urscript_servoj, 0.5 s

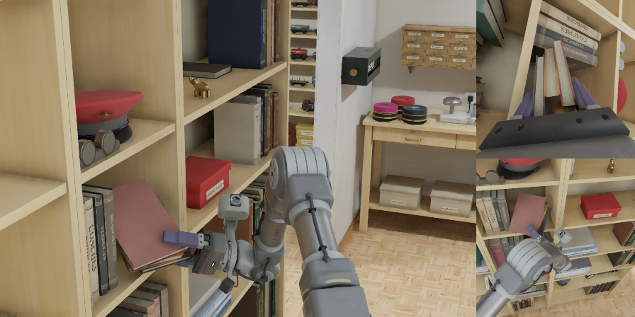R joints 15 52 5 99 96 100 -91, 571 111 50, 20 94 27, -54 -12 83, 58. Torso joints 514. Camera -710 494 686, 87 -38 -31, -40 -92 0
servoj([0.2569, 0.9011, 0.0804, 1.7336, 1.6758, 1.7480, -1.5817])
rq_move(97)
set_torso([0.514])

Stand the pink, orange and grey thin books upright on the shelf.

servoj([0.3327, 0.9618, 0.2230, 1.7677, 1.7727, 1.7384, -2.0560])
rq_move(206)
